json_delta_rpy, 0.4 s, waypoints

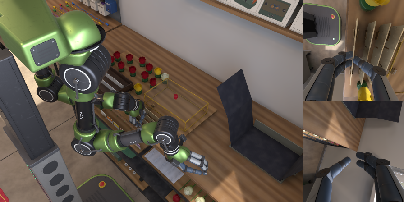R 280 -537 246, 42 -67 -61, 33 -51 79, 13, tips 0 -15 146, 12 14 146, -12 14 147. L 371 -66 45, 9 0 -100, 100 0 9, 0, tips 0 6 144, 12 -7 146, -12 -8 146. Base. Camera -203 -835 1164, 46 53 -71, 74 -68 -3

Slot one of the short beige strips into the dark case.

{"right": {"thumb": {"thumb_x": 0.0, "thumb_y": 0.3, "thumb_z": 0.1}, "index": {"index_x": 0.0, "index_y": -0.3, "index_z": -0.1}, "middle": {"middle_x": 0.0, "middle_y": -0.1, "middle_z": 0.0}}, "left": {"position": {"x": 0.6, "y": -0.6, "z": 3.0}, "thumb": {"thumb_x": 0.0, "thumb_y": -29.6, "thumb_z": -21.0}, "index": {"index_x": 0.0, "index_y": 25.0, "index_z": -14.0}, "middle": {"middle_x": 0.0, "middle_y": 24.9, "middle_z": -14.0}}, "base": {"forward": 0.0, "left": -0.1, "turn_left": 0.0}}
